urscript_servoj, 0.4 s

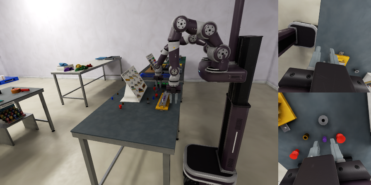R joints 7 60 29 61 0 31 -87, 524 -246 51, 0 0 -100, 98 -18 0, 33. L joints 16 32 30 120 -7 -2 82, 322 261 122, 0 0 -100, 100 0 0, 25. Torso joints 866. Base. Camera 244 1209 569, 31 -88 -36, -95 -30 -7
servoj([0.1232, 1.0415, 0.5007, 1.0575, -0.0008, 0.5420, -1.5122]) # right
rq_move(165) # right
servoj([0.2726, 0.5660, 0.5155, 2.0862, -0.1280, -0.0272, 1.4256]) # left
rq_move(187) # left
set_torso([0.866])
set_base([0.000, 0.000, 0.0000])

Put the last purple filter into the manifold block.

servoj([0.1230, 1.0831, 0.4958, 1.0295, -0.0009, 0.5336, -1.5119]) # right
servoj([0.2721, 0.5662, 0.5197, 2.0815, -0.1247, -0.0266, 1.4228]) # left
set_base([0.000, 0.000, 0.0001])
